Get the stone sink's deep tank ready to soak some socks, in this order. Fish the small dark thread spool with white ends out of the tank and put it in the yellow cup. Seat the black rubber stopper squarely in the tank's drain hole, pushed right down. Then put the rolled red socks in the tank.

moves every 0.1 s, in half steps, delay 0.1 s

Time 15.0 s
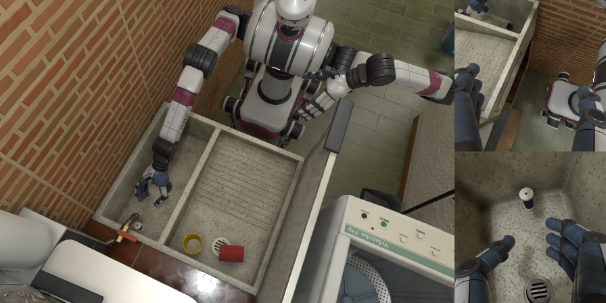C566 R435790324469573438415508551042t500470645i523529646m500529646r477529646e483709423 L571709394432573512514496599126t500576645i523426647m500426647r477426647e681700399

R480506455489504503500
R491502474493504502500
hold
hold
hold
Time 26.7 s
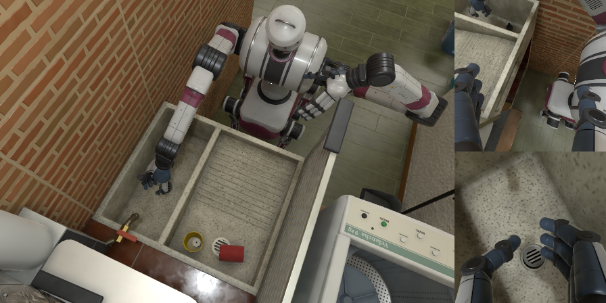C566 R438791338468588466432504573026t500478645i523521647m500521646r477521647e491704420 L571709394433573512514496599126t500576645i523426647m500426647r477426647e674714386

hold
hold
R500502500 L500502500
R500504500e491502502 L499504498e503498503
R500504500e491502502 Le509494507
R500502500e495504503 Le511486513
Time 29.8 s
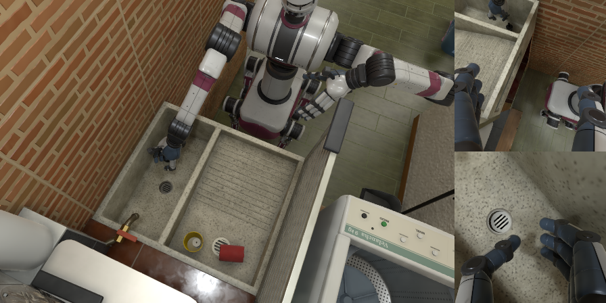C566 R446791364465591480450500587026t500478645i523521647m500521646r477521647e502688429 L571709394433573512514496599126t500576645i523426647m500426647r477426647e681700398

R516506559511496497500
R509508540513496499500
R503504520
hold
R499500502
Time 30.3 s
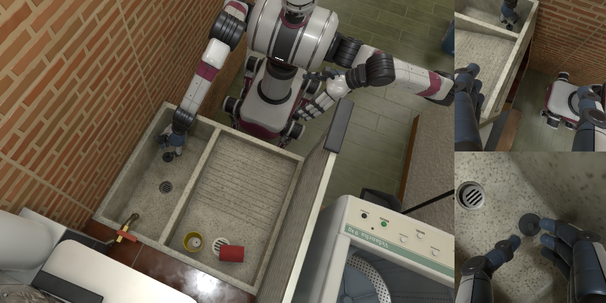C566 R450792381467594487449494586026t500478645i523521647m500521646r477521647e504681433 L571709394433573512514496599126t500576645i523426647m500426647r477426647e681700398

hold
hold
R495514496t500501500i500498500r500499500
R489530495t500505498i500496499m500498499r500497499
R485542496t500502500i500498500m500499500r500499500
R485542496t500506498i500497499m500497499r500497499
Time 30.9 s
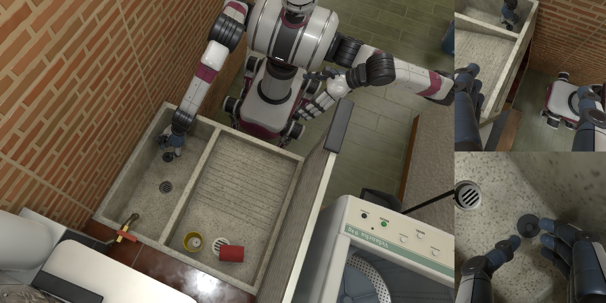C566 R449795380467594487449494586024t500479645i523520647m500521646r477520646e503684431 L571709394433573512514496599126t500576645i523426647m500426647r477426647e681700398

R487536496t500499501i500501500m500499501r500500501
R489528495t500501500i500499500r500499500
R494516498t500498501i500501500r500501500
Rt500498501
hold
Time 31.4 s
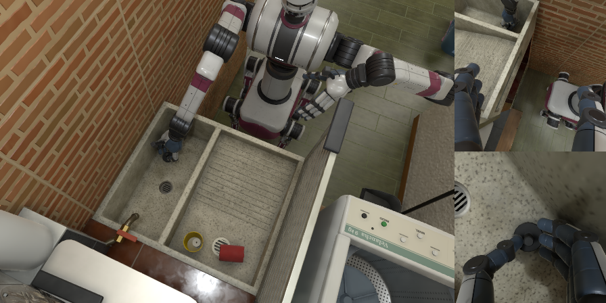C566 R446803379467594487449494586021t500481644i523518646m500519647r477519646e500690428 L571709394433573512514496599126t500576645i523426647m500426647r477426647e681700398

Rt500503500i500496500m500495499r500496500
Rt500505500m500495500
Ri500496500m500495500
Rt500504500i500496500m500496500r500496500
Rt500502499i500499500m500499499r500499500
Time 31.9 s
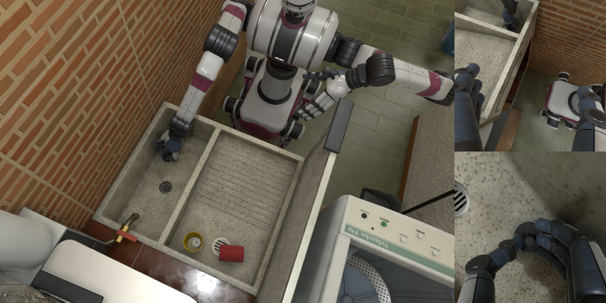C566 R446803379467594487449494586014t500483645i523515646m500515647r477516646e500690428 L571709394433573512514496599126t500576645i523426647m500426647r477426647e681700398

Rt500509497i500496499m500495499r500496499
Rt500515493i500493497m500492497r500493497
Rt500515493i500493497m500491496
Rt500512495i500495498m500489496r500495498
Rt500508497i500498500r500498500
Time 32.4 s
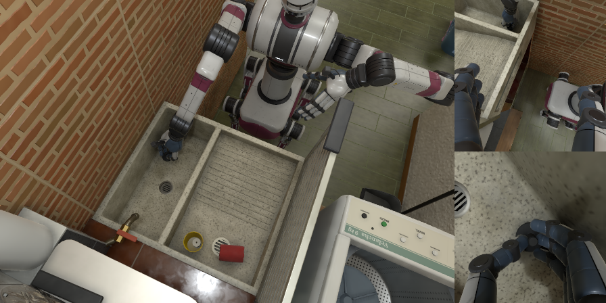C566 R446803379467594487449494586008t500490643i523508644m500516647r477509644e500690428 L571709394433573512514496599126t500576645i523426647m500426647r477426647e681700398

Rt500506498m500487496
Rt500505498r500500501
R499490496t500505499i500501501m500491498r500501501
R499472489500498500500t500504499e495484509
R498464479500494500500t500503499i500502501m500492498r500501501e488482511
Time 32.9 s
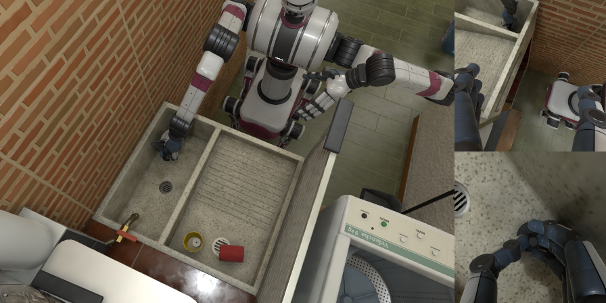C566 R446803379467594487449494586008t500489643i523507644m500515647r477508644e500690428 L571709394433573512514496599126t500576645i523426647m500426647r477426647e681700398

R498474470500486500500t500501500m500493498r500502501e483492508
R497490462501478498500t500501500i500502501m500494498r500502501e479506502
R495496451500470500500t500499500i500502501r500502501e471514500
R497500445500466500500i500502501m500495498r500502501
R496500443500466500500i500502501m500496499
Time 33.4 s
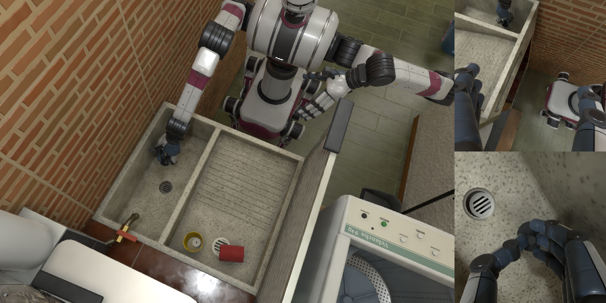C566 R446797371470594483436493577009t500488645i523509646m500514647r477510646e495689430 L571709394432573512514496599126t500576645i523426647m500426647r477426647e682700398

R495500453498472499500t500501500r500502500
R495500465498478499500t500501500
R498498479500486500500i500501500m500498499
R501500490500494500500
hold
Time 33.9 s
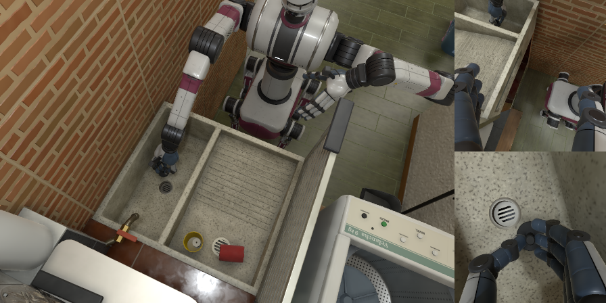C566 R445797360475594477420493560009t500486645i523511646m500513647r477512646e488694430 L571709394433573512514496599126t500576645i523426647m500426647r477426647e682700398

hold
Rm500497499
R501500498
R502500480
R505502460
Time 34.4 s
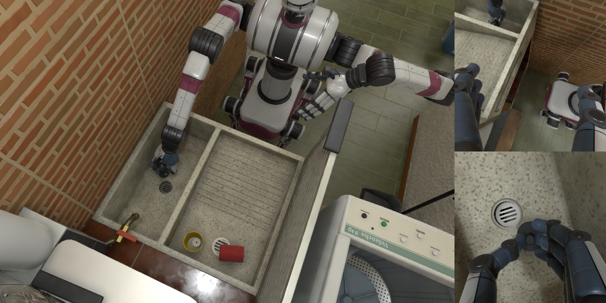C566 R445797359475594476420494560010t500486645i523511646m500513647r477512646e488695430 L571709394433573512514496599126t500576645i523426647m500426647r477426647e681700398

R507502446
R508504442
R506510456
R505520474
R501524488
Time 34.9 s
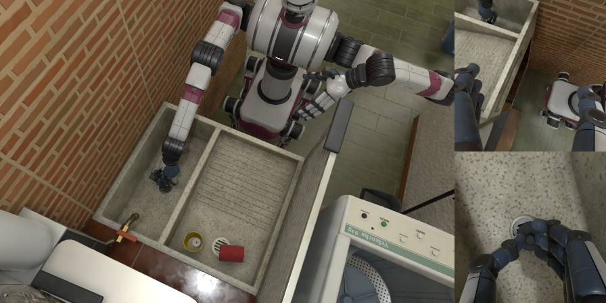C566 R447798348475594477420493560010t500486645i523511646m500513647r477512646e489706425 L571709394433573512514496599126t500576645i523426647m500426647r477426647e681700398

R501524496
R500522500
R500520500
R498518499
R498518499m500498499
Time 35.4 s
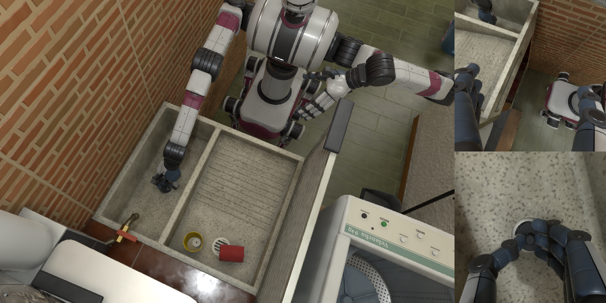C566 R447805345475594476420494560010t500486645i523511646m500513647r477512646e489712424 L571709394433573512514496599126t500576645i523426647m500426647r477426647e681700398

R500512500t500501500m500499500
R500504500t500499500i500501500m500501500r500501500
Rt500497500i500503500m500502500r500503500
Rt500496500i500504500m500504500r500504500
Rt500495500i500505500m500505500r500506501
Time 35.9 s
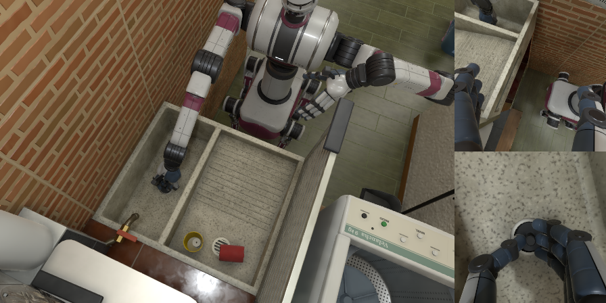C566 R447807345475594476420493560012t500485645i523512646m500515647r477512645e488714424 L571709394433573512514496599126t500576645i523426647m500426647r477426647e681700398

Rt500493500i500507500m500506500r500510502
Rr500512502
Rr500512502
Rr500511502
Ri500501500r500509502
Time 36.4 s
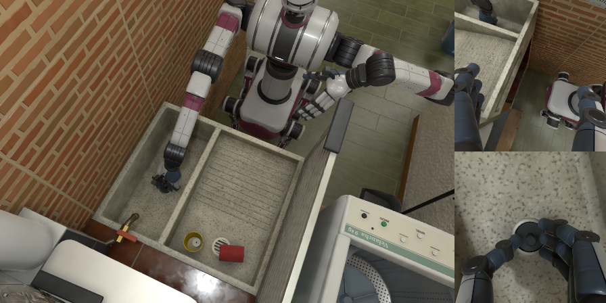C566 R447807345475594476420494560025t500478645i523520646m500521647r477518646e488714424 L571709394433573512514496599126t500576645i523426647m500426647r477426647e681700398

Rr500508502
hold
hold
R501484504494506500500r500506502
R504462507490514499500t500496500i500505500m500504500r500510502
R512428508483516501500t500488500i500513500m500512500r500513500
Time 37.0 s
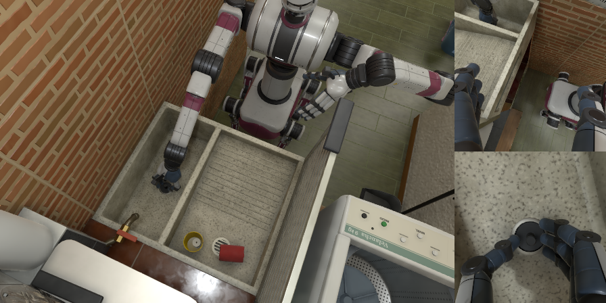C566 R447806346474594476421494561027t500477645i523521646m500521647r477526647e489712424 L571709394433573512514496599126t500576645i523426647m500426647r477426647e681700398

R520408510477516502500t500480500i500521500m500520500r500516499
R524396509474510503500t500474500i500525500m500524500r500520499
R529396506474504505500t500472499i500527500m500527499r500523499
R535396500473496507500t500474499i500523499m500523499r500523499
R540400493472488511500i500517499m500518499
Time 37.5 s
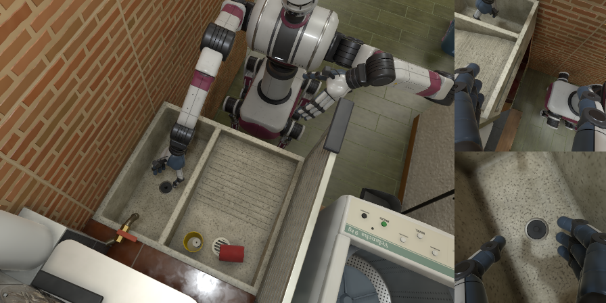C566 R451785347470587462428505569069t500456646i523544647m500543648r477547647e498687430 L571709394433573512514496599126t500576645i523426647m500426647r477426647e681700398

R541412487473480513500t500488500i500510500
R543426479475476514500t500492500i500505500m500505500
R546440472478474512500t500491499
R549452468480472513500t500494498m500501500
R545464467479470515500t500498499
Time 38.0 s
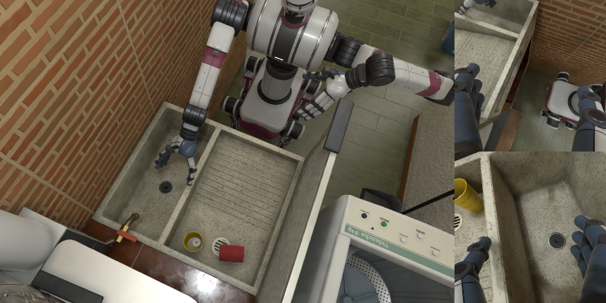C566 R462762344469572438418513556112t500436646i523566647m500565647r477566646e505672439 L571709394433573512514496599126t500576645i523426647m500426647r477426647e681700398

R542472464481468515500
R544482463483468514500e482506497
R547490459484468512500
R548498458486468513500
R546504455485468515500
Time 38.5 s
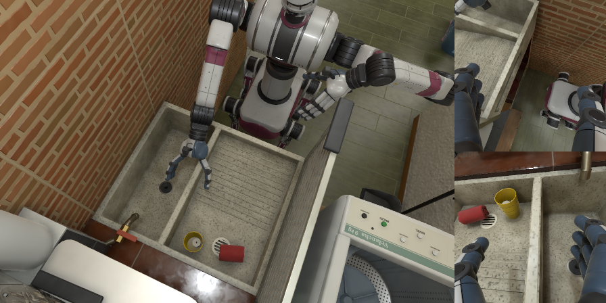C566 R476753333482555419404507526116t500432645i523566647m500566647r477566646e503671440 L571709394433573512514496599126t500576645i523426647m500426647r477426647e681700398

R549512454488466513500
R551518452490464514500
R554528451492464512500
R560536451495464511500
R567548449499464510500
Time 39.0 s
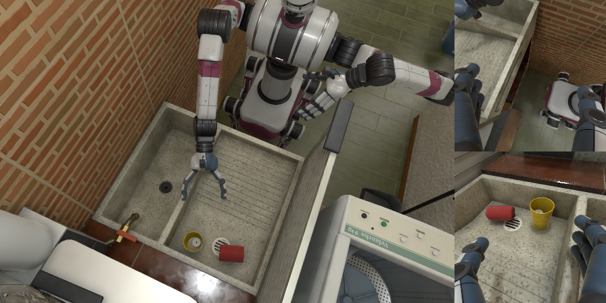C566 R488756322500547411400497498116t500432645i523566647m500566647r477566646e493681435 L571709394433573512514496599126t500576645i523426647m500426647r477426647e681700398

R571558450505468510500
R567562455517478505500
R561556461525488501500
R543542473530502496500e503588474
R532530482529510494500e530558475
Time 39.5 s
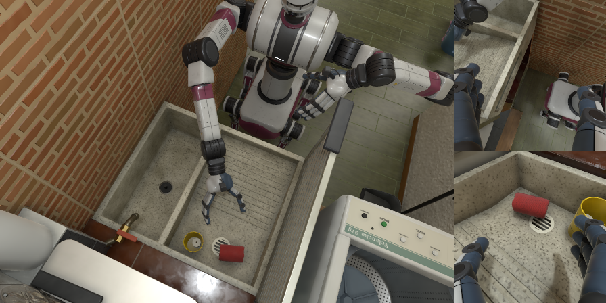C566 R507770308519555419404492472116t500432645i523566647m500566647r477566646e483706427 L571709394433573512514496599126t500576645i523426647m500426647r477426647e681700398

R522516490523512494500e537530481
R514508494516508496500e533516487
Re519508493
R502502499
hold
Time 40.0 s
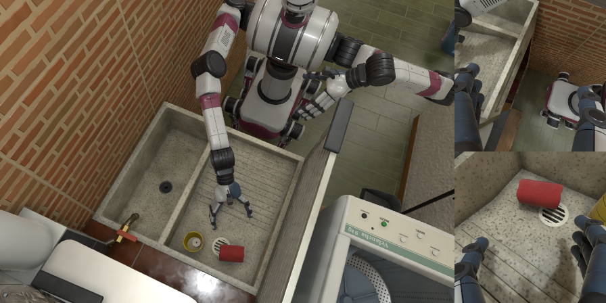C566 R512775306517568429403500478116t500432645i523566647m500566647r477566646e490715423 L571709394433573512514496599126t500576645i523426647m500426647r477426647e681700398

hold
R500502500
hold
R500498500
R500496500 L502496501
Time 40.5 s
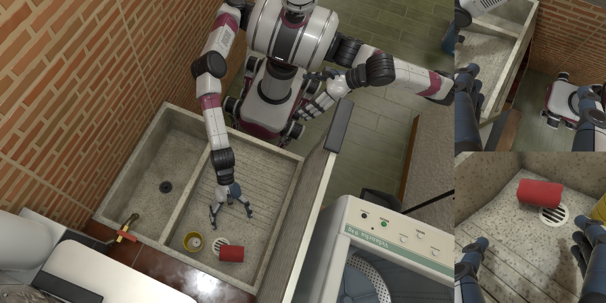C566 R513775306516568429403500478116t500432645i523566647m500566647r477566646e490715423 L571709394433573512514496599126t500576645i523426647m500426647r477426647e682700398

R500494500e490488497 Le498510493
Re485484494 L499498502e493520488
Re481484493 Le490524483
R499492498e481480493 L499496502e489524482
Re481482493 Le488528478
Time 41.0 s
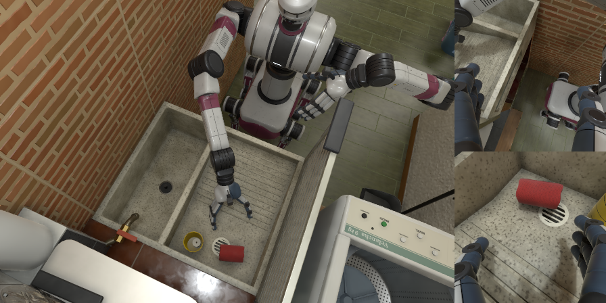C566 R512775305516568429402500478116t500432645i523566647m500566647r477566646e488713422 L571709394433573512514496599126t500576645i523426647m500426647r477426647e680703396

Re483484493 Le484532475
Re483488493 Le482532474
R500498500e485492494 L500498500e482530474
R500498500e487496496 Le482528476
Re488500497 L500500500e483524479
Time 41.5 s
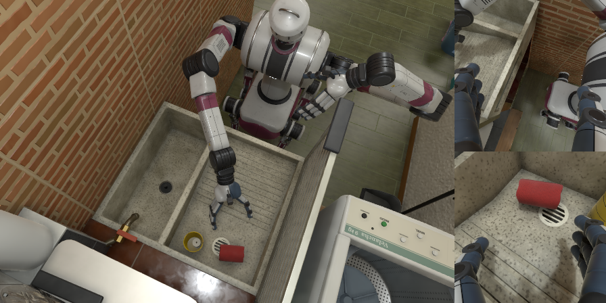C566 R512775306516568429402500478116t500432645i523566647m500566647r477566646e483709420 L571709394433573512514496599126t500576645i523426647m500426647r477426647e676711389

R500502500e490504497 Le483524479
R500502500e492504498 L498502499e483522479
Re495504496 Le487518482
R500504500 L499502498
R500502500
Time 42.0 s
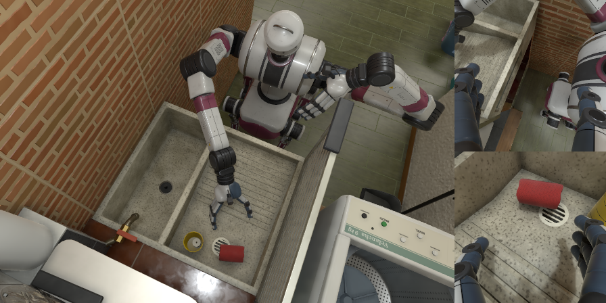C566 R512775306516568428403500478116t500432645i523566647m500566647r477566646e481709419 L571709394432573512514496599126t500576645i523426647m500426647r477426647e672716384

hold
hold
hold
hold
R499502481496504499500t500499500i500501500m500501500r500501500
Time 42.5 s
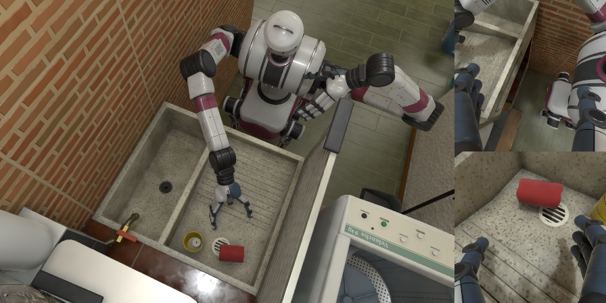C566 R512775306516568429403500478116t500432645i523566647m500566647r477566646e481710419 L571709394433573512514496599126t500576645i523426647m500426647r477426647e672716384

R499506460490508497500 L500500500
R499510439486510498500m500501500
R500512429484510497500
R501514432482510497500
R503520440484510497500
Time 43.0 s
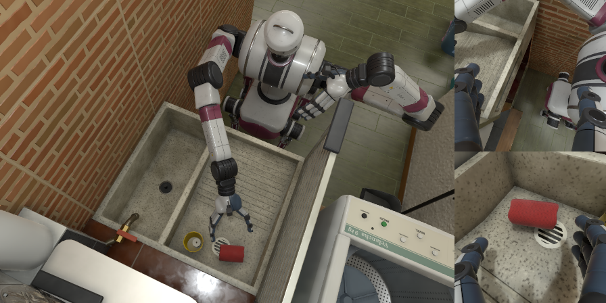C566 R512777293513560421401500485118t500431645i523567647m500567647r477567646e487717414 L571709394433573512514496599126t500576645i523426647m500426647r477426647e672716384

R503522447485508500500
R504524451487508501500
R503524459490506499500
R505520468492504500500
R502512480494504500500
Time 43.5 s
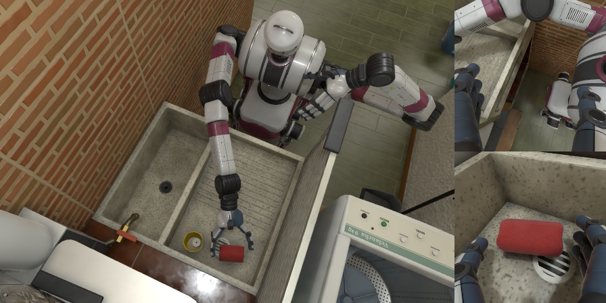C566 R513782280508552415400500491118t500431645i523567647m500567647r477567646e497732407 L571709394433573512514496599126t500576645i523426647m500426647r477426647e672716384

hold
hold
Rt500505500i500496500m500496500r500495500
Rt500513500i500488500m500488500r500487500
Ri500488500m500488500r500487500
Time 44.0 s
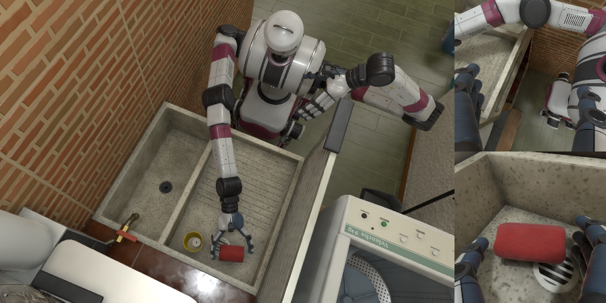C566 R513783278507550414400500492113t500434645i523564647m500564647r477564646e499737406 L571709394433573512514496599126t500576645i523426647m500426647r477426647e672716384

Rt500509500i500488500m500489500r500488500
Rt500506500i500488500m500488500r500487500
Rt500505500i500488500m500488500r500487500
Rt500506500i500488500m500488500r500489500
Rt500498500i500495500m500501500r500499500
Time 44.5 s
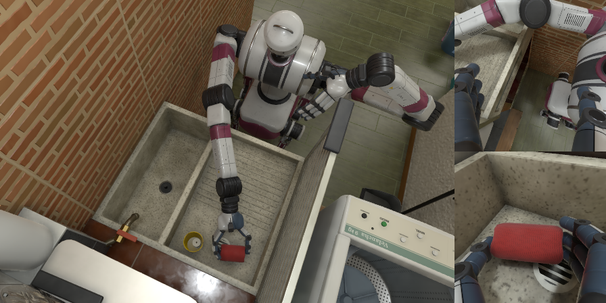C566 R513783278507550414400500492085t500445645i523547647m500548647r477546646e499737406 L571709394433573512514496599126t500576645i523426647m500426647r477426647e672716384

Ri500500499m500500499
Rt500507501i500499500m500497500r500497500
Rt500515501i500495500m500492500r500493500
Rt500520500i500492500m500490500r500490500
Rt500517500i500491500m500490500
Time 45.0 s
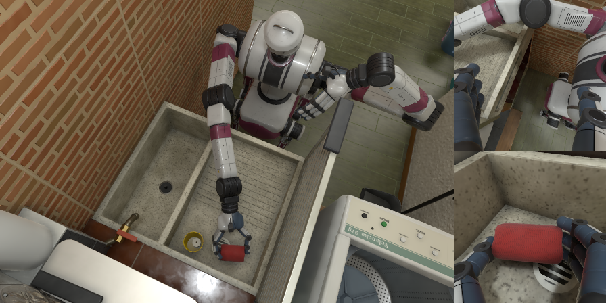C566 R513783278507550414400500492083t500446645i523543646m500546647r477544647e499737406 L571709394433573512514496599126t500576645i523426647m500426647r477426647e672716384

Rt500517499i500488499m500486499r500486499
hold
hold
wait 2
R499484504494494500500
R498464508487488501500t500517499i500489499m500487499r500487498
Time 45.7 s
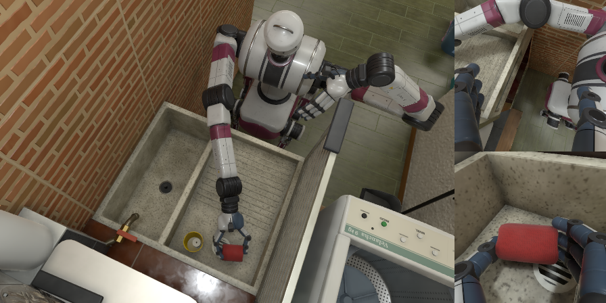C566 R513783278507550414400500492069t500453645i523537646m500540647r477539647e499737406 L571709394433573512514496599126t500576645i523426647m500426647r477426647e672716384

R495444509480482503500
R493436510474478503500
R485432508470480502500
R476434504473486499500e460476516
R458444502483500495500
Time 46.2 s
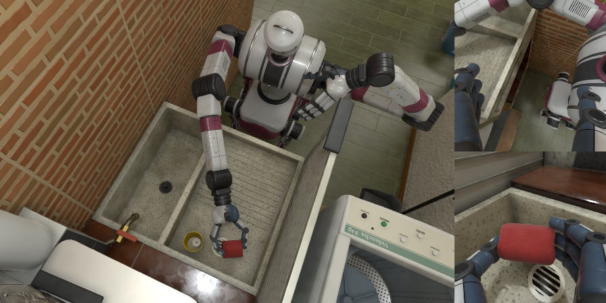C566 R511768280520531407403494477063t500456645i523533646m500537647r477535646e490727409 L571709394433573512514496599126t500576645i523426647m500426647r477426647e672716384

R439456501493516490500t500511499i500494499m500492499r500492499
R432464503503528488500t500509499i500495499r500493499
R435470508512532489500t500506500i500497500m500494499r500494500
R440476514518534489500t500505500i500498500m500496499r500496500
R441478516520534487500t500503500
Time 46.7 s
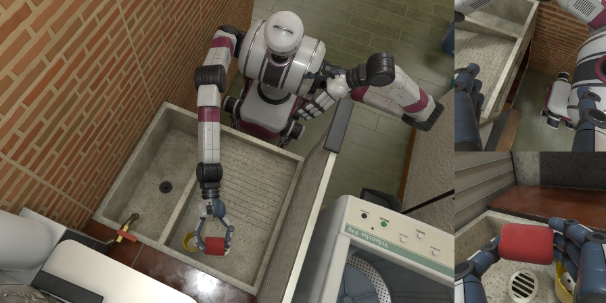C566 R495757281506529405400503495061t500457645i523532646m500536647r477534647e492717412 L571709394433573512514496599126t500576645i523426647m500426647r477426647e672717383

R443476519522532488500t500503500i500499500m500497499r500497499
R443476523522532488500t500503500
R443476525522532488500
R444476528522530488500t500505500i500498500
R439480532522528488500t500507500i500497500m500495500r500495500
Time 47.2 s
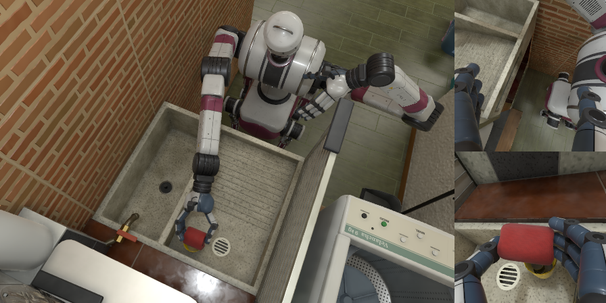C566 R480751287484548414404512525063t500456645i523533647m500536646r477534646e496709415 L571709394433573512514496599126t500576645i523426647m500426647r477426647e672717383

R438482534524528488500t500508499
R439484539524528488500m500494499r500494499
R440488543527528487500t500510499i500494499m500492499r500492499e478514496
R434496548527526487500e471520494
R429508552529524487500t500508500i500495499r500493499
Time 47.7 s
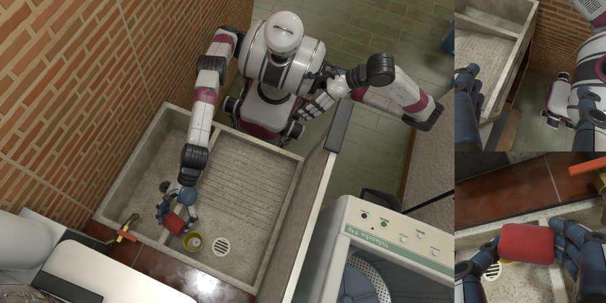C566 R465748297472566430414515548062t500456645i523533647m500536647r477534647e493709416 L571709394432573512514496599126t500576645i523426647m500426647r477426647e672717383

R429526559528520489500i500496500m500494499r500494499
R432548562527514491500t500507500i500497500
R440570556524504495500t500506500i500498500m500495499r500495499
R451588548520496497500t500505500
R462600537513486499500m500496499r500496499
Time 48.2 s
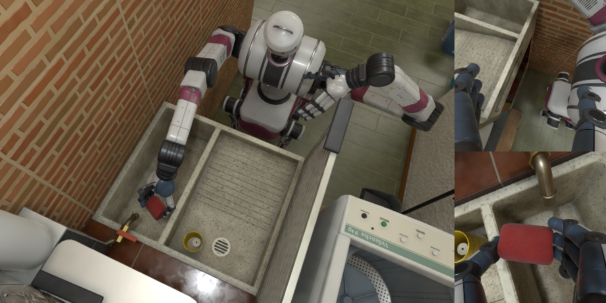C566 R446760313470583453422507563062t500456645i523532647m500535647r477533647e484713417 L571709394433573512514496599126t500576645i523426647m500426647r477426647e672717383

R471606527508480502500
R479610515503474503500
R483612508501472504500
R487608501498470506500t500506500e457540504
R492598498496470507500m500495500r500495500e457546498
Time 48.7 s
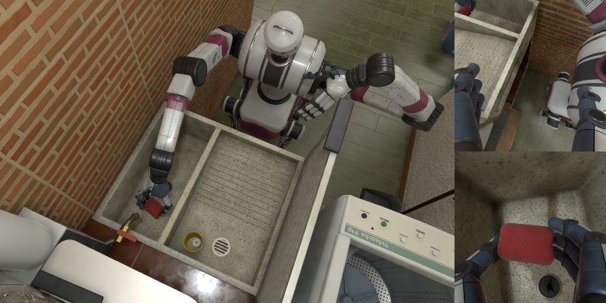C566 R440785318477585453412503548062t500456645i523532647m500536646r477534646e474715419 L571709394433573512514496599126t500576645i523426647m500426647r477426647e672717383

R495576496496474505500t500507500
R497554495497482503500
R499528498
Rm500495499r500495499
R500502500500500500500
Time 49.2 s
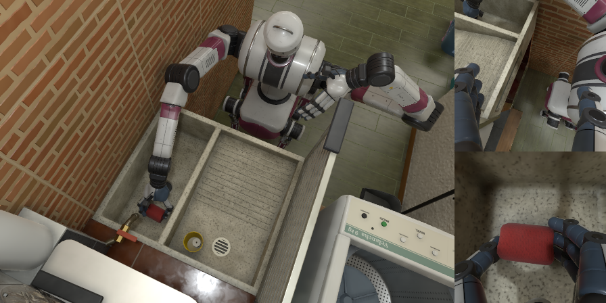C566 R439803317483583447405500530062t500456645i523532647m500536647r477534647e467724419 L571709394432573512514496599126t500576645i523426647m500426647r477426647e672717383

Rt500506500
hold
Rt500503500i500499500m500498500r500498500
Rt500501500i500500501m500500501r500500501
Rt500498500i500502500m500502500r500502500
Rt500497500i500503500m500502500r500503500
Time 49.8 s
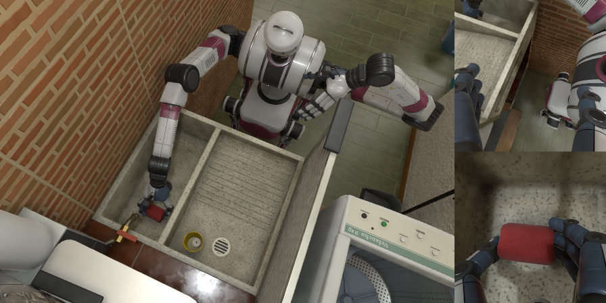C566 R439803317483583447405500530064t500455645i523533647m500537647r477535648e467725419 L571709394433573512514496599126t500576645i523426647m500426647r477426647e672717383

Rt500496500i500504499m500504499r500504499
Rt500492500i500512499m500510499r500511499
Rt500485500i500520499m500517499r500519499
Ri500520500m500517500r500519500
hold
